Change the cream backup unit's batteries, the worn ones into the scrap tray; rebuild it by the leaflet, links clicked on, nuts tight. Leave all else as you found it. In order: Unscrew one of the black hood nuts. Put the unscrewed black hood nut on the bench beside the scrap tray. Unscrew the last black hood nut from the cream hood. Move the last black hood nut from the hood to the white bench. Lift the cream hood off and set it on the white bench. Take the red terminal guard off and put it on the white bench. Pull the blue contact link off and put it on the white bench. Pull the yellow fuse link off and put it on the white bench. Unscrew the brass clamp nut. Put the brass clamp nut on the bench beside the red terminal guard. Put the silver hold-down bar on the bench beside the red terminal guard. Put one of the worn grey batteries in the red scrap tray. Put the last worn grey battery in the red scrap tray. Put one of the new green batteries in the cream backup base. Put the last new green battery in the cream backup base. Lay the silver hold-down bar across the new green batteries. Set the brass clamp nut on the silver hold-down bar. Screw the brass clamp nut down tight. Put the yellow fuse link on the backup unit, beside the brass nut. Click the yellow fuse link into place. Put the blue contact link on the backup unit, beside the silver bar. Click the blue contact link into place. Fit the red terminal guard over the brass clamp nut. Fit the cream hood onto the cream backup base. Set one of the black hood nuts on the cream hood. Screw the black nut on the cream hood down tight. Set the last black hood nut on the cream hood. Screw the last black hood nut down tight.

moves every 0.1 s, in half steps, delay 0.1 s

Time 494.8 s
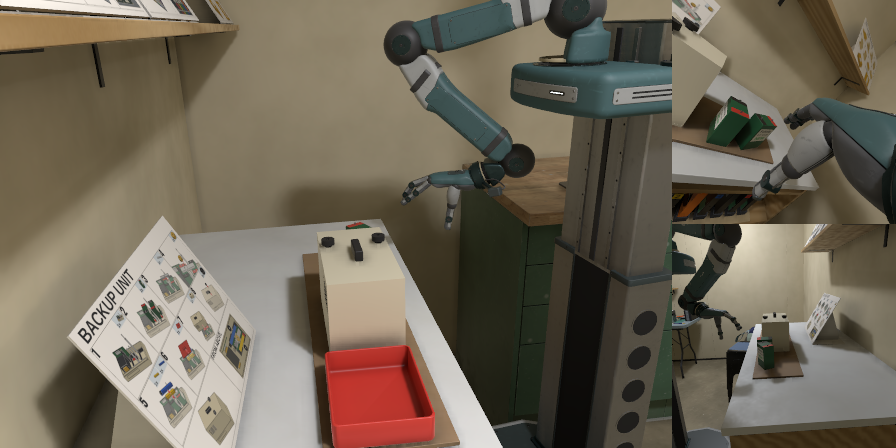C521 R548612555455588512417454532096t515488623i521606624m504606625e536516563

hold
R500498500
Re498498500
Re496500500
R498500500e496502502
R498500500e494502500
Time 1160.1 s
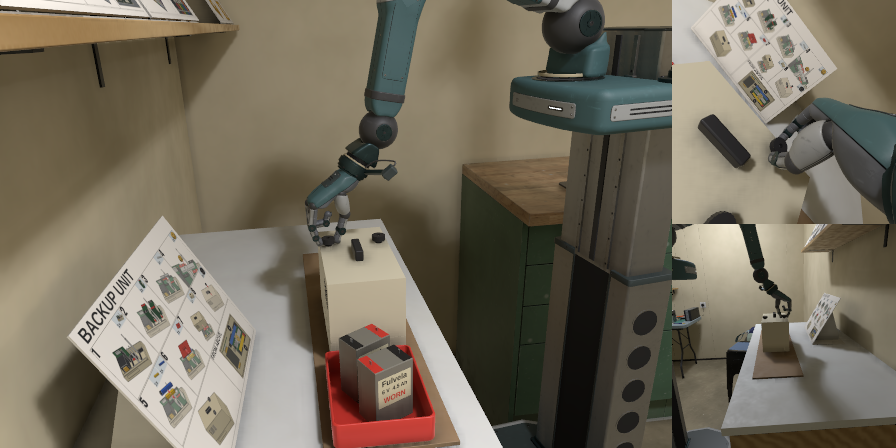C521 R490604500499600502404500472009t515530624i515564625m506543570e544468518

Rm500500497
hold
Rt501511497m500500497
hold
hold
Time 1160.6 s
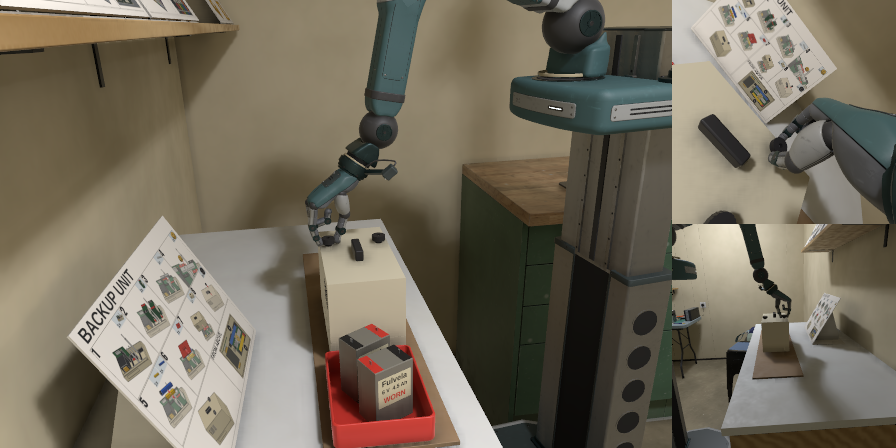C521 R490604500499600502404499472009t515530624i516565626m506544565e544468518

Rm500501498
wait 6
Rt501507498i501493498m500500501
Rt500496500i500504500m500500502
Rt498495500i501505500m500500503
Rt494497500i506503500m500500503
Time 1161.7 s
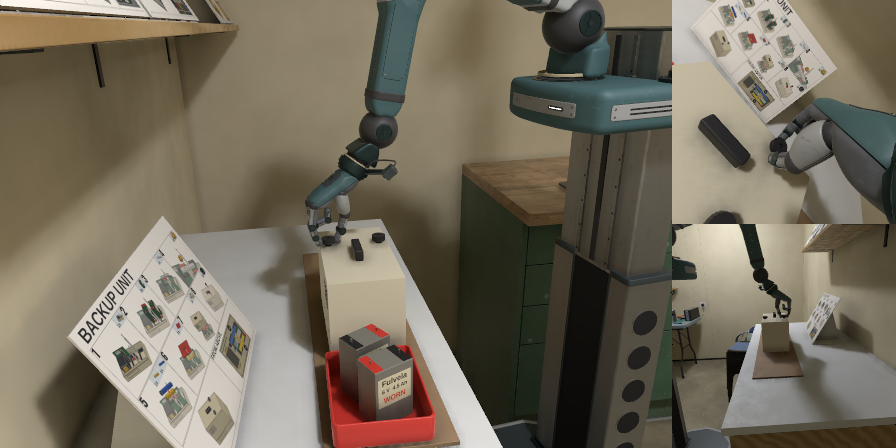C521 R490604500499600502404499472012t515528624i516567625m506544565e544468518

Rt488502500i511498500
Rt486506500i513494500m500500502
Rt490508500i510492500
Rt498509500i503492499m500500502
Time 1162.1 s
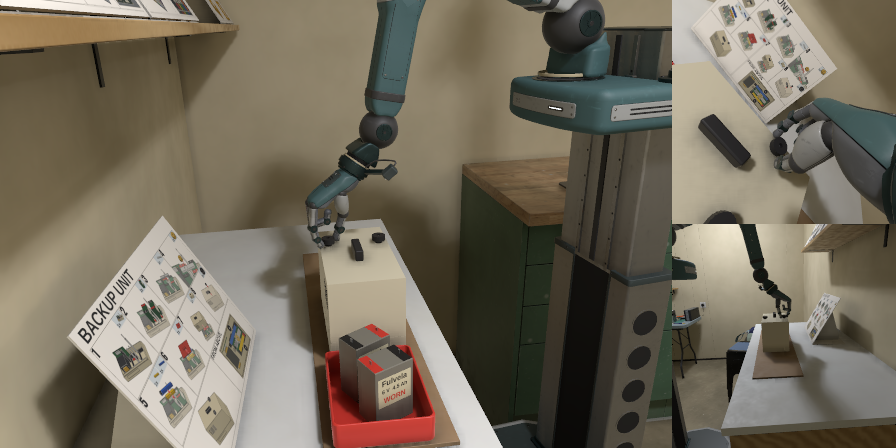C521 R490604500499600502404500472010t502530624i529565626m506544567e544468518

Rt506512499i496489498
Rt510513498i492487496
Rt511507499i494491497
hold
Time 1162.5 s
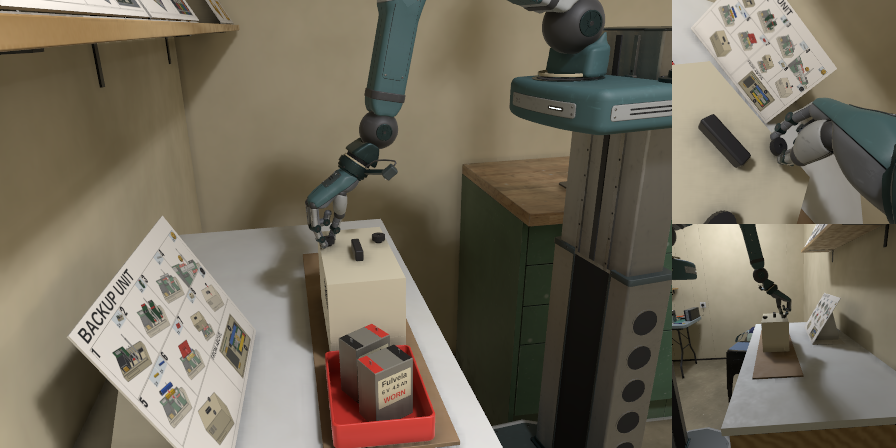C521 R491604500499600502404500472000t502537624i528559625m506544569e544468518

Rt511507499i495492497m500500501
Rt511508498i494491497
Rt512509497i493491496
Rt512510497i493490496
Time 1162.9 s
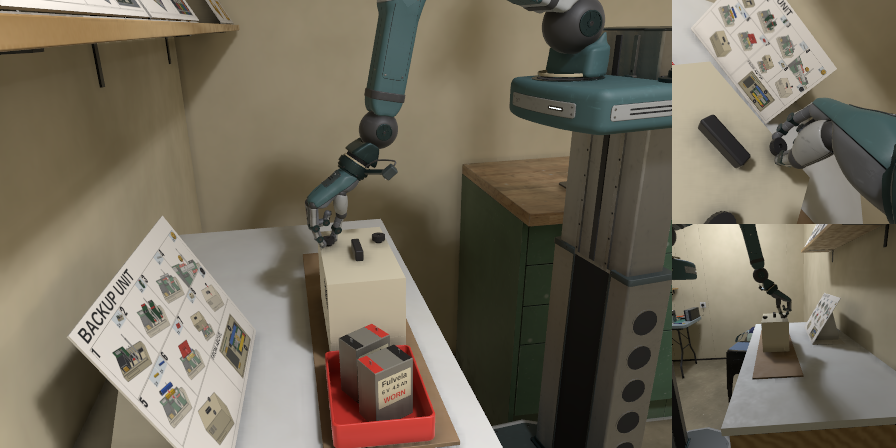C521 R490604500499600502404499472004t505534625i525561626m506544570e544468518

Rt512511496
Rt511513496i496488496
hold
Rt504499500i498501500
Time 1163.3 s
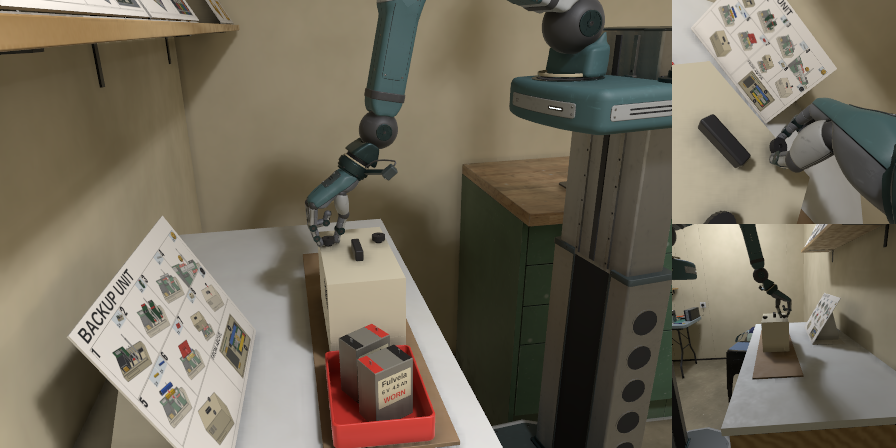C521 R490604500499600502404500472009t514530625i516564626m506544570e544468518

Rt502496499i499504500
Rt501496499i499505499
Rt497497499i503503499
Rt490500500i510500500
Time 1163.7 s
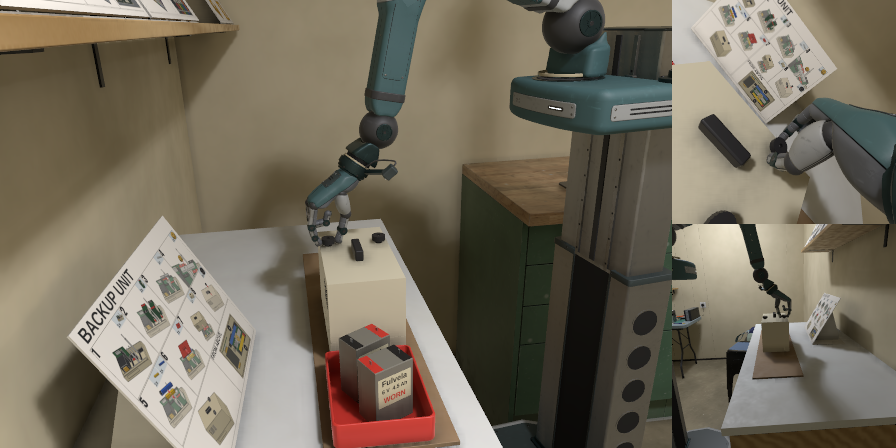C521 R491604500499600502404500472014t516527624i515568625m506544570e544468518

Rt485505500i514495500
Rt486508500i513493500
Rt494509500i506492500
Rt503511500i498490499
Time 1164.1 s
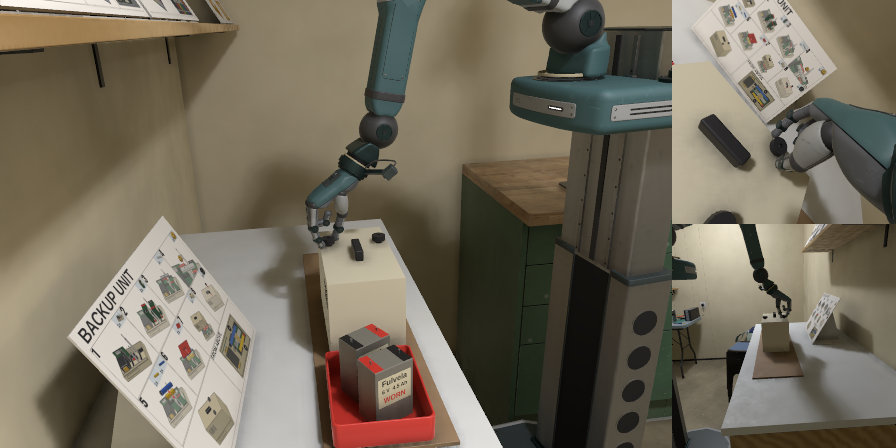C521 R490604500499600502404500472008t500531624i531563625m506544570e544468518

Rt509512499i493487497
Rt511508499
Rt511507499
Ri495491497
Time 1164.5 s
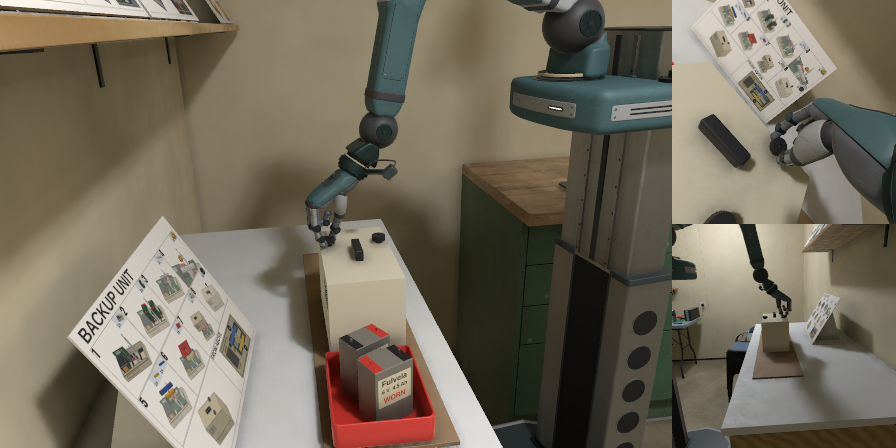C521 R490604500499600502404500472001t503536624i528559626m506544570e544468518

Rt511508498i494491496
Rt512508497i493491496
Rt513509497i493490496
Rt513511496i494489496
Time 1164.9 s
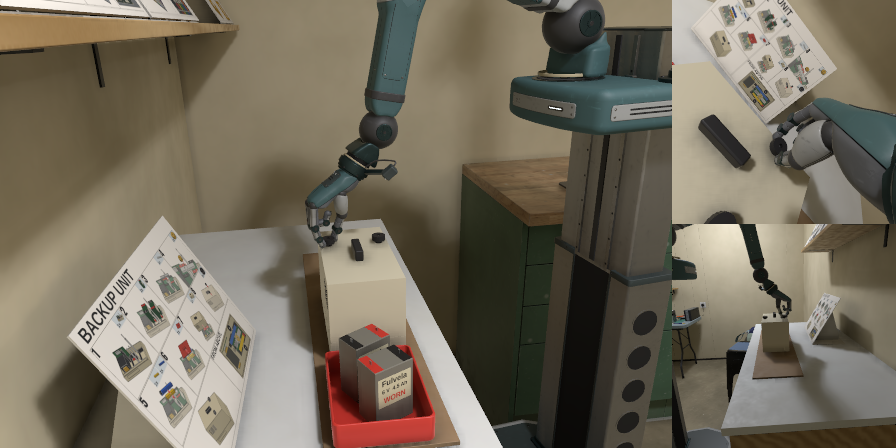C521 R490604500499600502404499472005t506533624i524562626m506544570e544468518

Rt512512496i495488496
Ri496488496
Rt505500500i496501500
Rt504498500i498503500
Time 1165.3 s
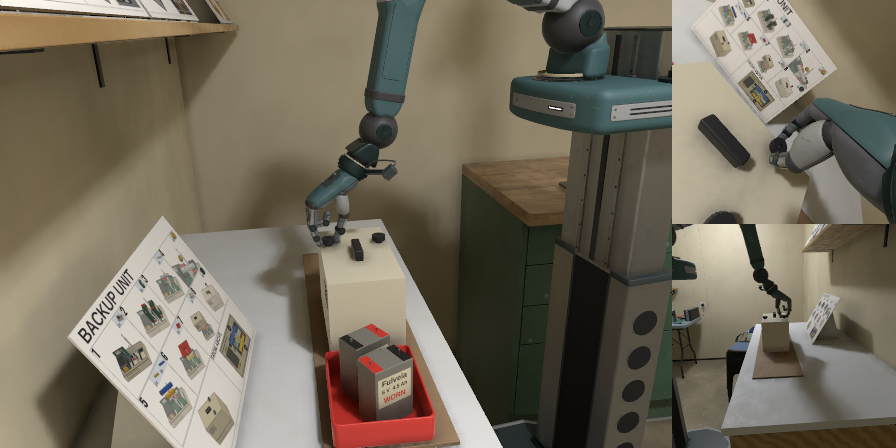C521 R490604500499600502404499472010t514529625i516565626m506544570e544468518

Rt502496500i499504500
Rt500497499i501503499
Rt493499499i507501499
Rt487503500i513497500
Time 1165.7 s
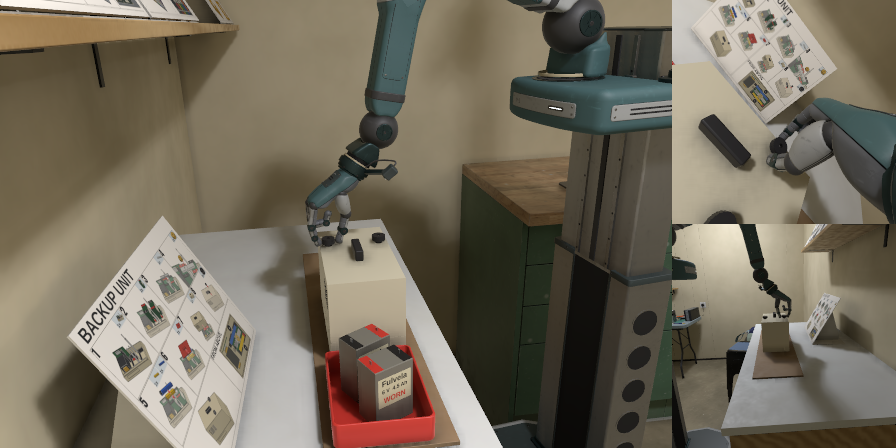C521 R491604500499600502404500472016t515526624i516568626m506544570e544468518

Rt485507500i515493500
Rt490509500i509492500
Rt499510500i501491499
Rt507512499i494488497
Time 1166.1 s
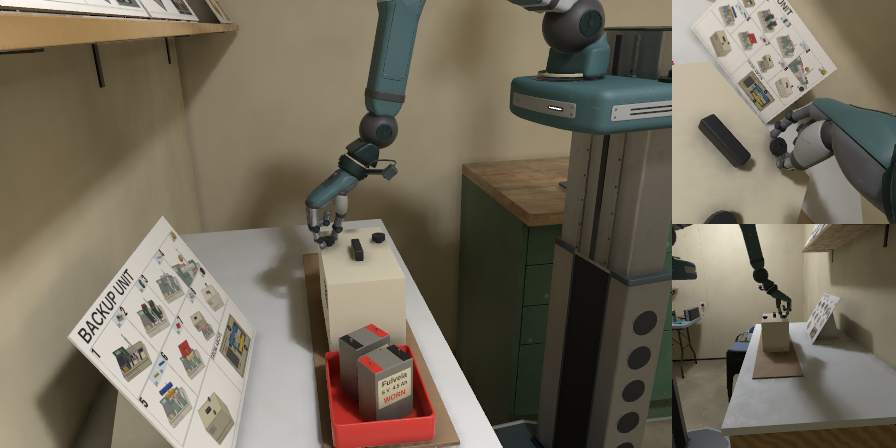C521 R490604500499600502404500472005t500533624i531561626m506544570e544468518

Rt510512498i493487496
Rt511508499i494490497
Rt511507499i494491497
Rt512508498
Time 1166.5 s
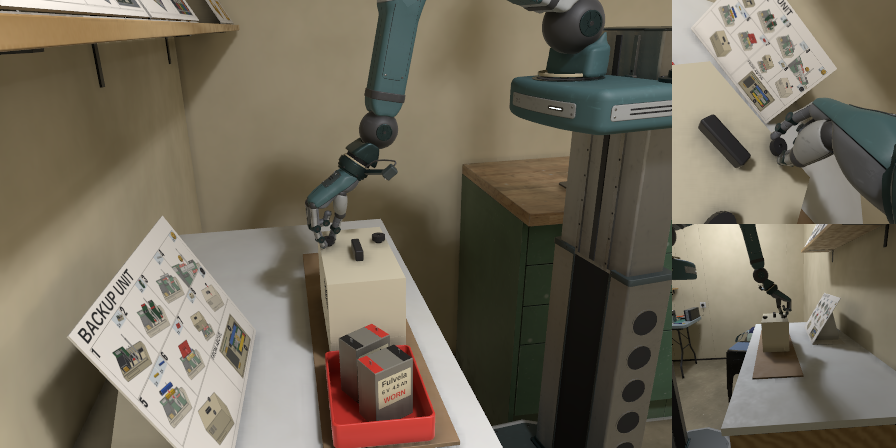C521 R490604500499600502404499472002t502535624i528560626m506544570e544468518

Rt512509498i494490496
Rt512510497i494490496
Rt512511496i493489495
Rt511512496i494488496
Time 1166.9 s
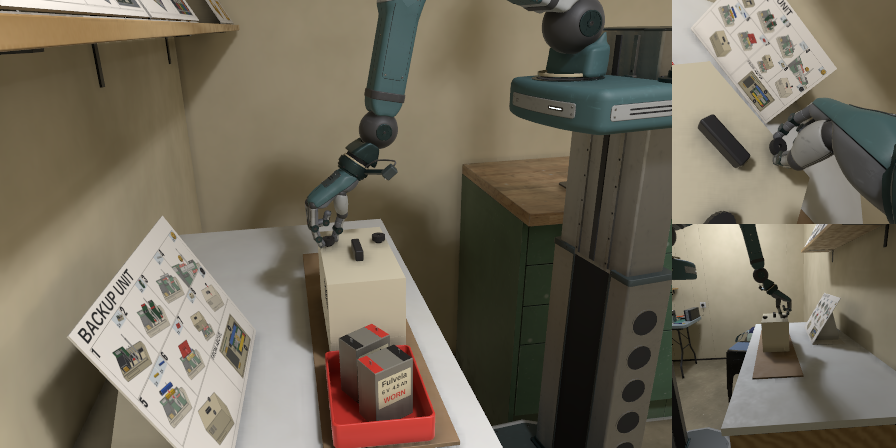C521 R490604500499600502404499472007t508532625i523563626m506544570e544468518

Rt510513496i496487496
hold
Rt503499500i498501500
Rt502495499i499504499
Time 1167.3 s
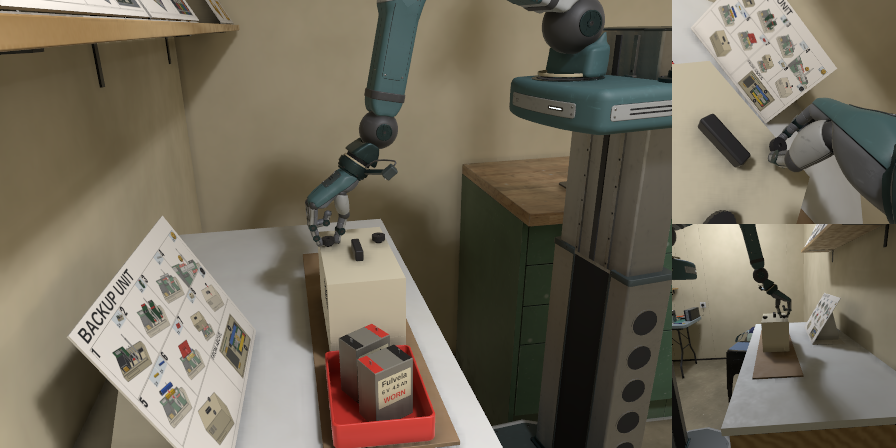C521 R490604500499600502404500472009t516531625i516565626m506544570e544468518

Rt500495499i499504499
Rt495497500i504503500
Rt488501500i511499500
Rt485506500i515495500
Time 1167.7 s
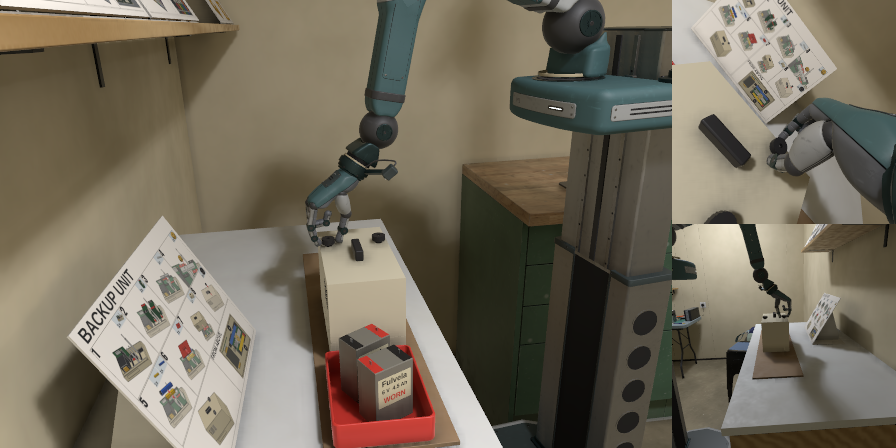C521 R491604500499600502404500472016t513526624i517569626m506544570e544468518

Rt487508500i512493500
Rt495509500i504492500
Rt505511499i497489498
Rt510513498i493487496
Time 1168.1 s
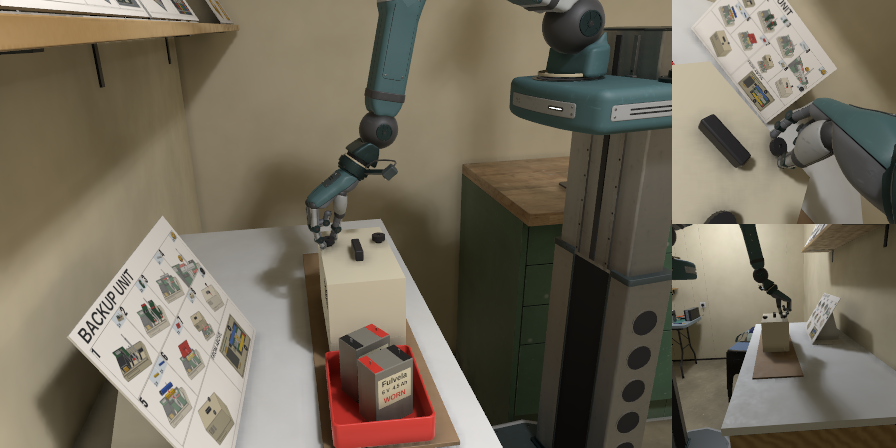C521 R490604500499600502404500472003t500534625i530561626m506544570e544468518

Rt511508499i494490497
hold
Rt511507499i495491497
Rt511508498i494491496
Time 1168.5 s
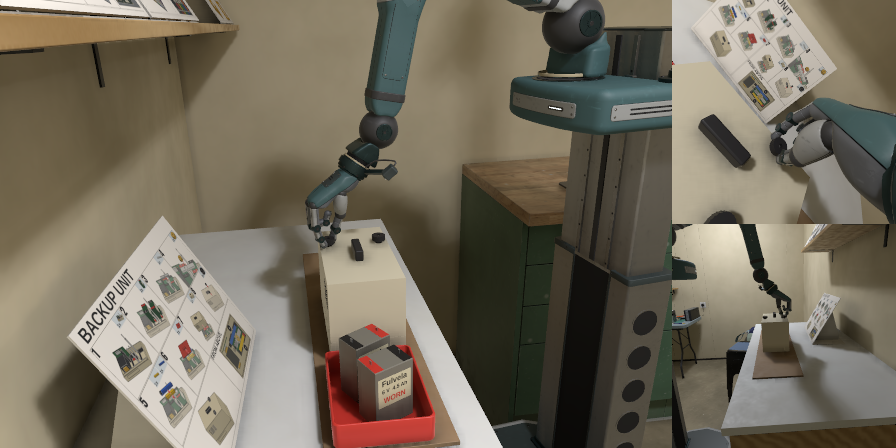C521 R490604500499600502404499472001t504536625i528559626m506544570e544468518

Rt512508497i493491496
Rt512509497i493490496
Rt512511496i494489496
Rt511512496i496488496
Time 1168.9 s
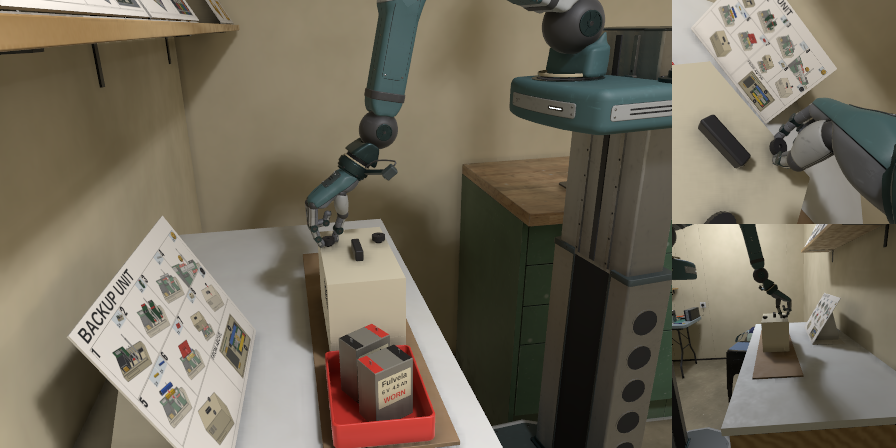C521 R490604500499600502404499472007t509531625i520563626m506544570e544468518

Ri498488496
Rt504500500i497501500
Rt503497500i498504500
Rt502496500i499505500
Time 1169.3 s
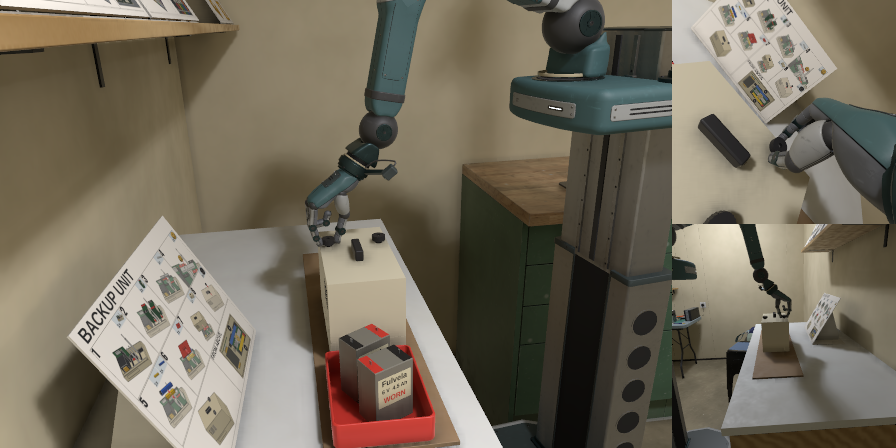C521 R490604500499600502404500472011t515529625i515565626m506544570e544468518

Rt498497499i502503499
Rt491499500i508500500
Rt485504500i513496500
Rt485507500i514493500
